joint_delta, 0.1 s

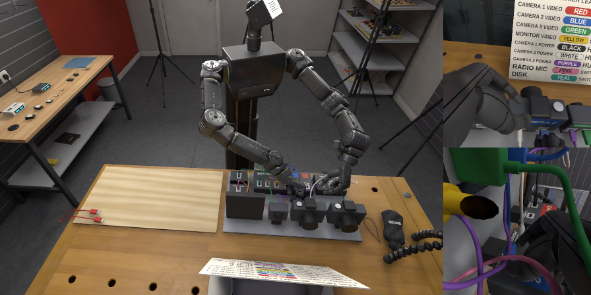R joints 78 19 -111 77 7 -29 29, 662 -9 78, 75 -20 -63, 27 96 1, 9, tips 17 24 104, 13 55 106, 6 37 53, -9 36 47, -18 35 42. L joints 67 19 -52 54 75 -58 38, 699 53 201, -15 -68 -72, -98 2 19, 8, tips 12 -25 104, 13 -54 105, 6 -36 62, -8 -34 55, -18 -33 50. Torso joints 845. Base. Camera 1144 -426 925, -72 16 -68, 25 97 -4

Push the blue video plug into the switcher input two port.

R500503501507497496501503t500497500i500502500m500500500r500499500l500500500 L499503499508498499505501t500500500i500500500m500500500r500500499l501500499 B500500500
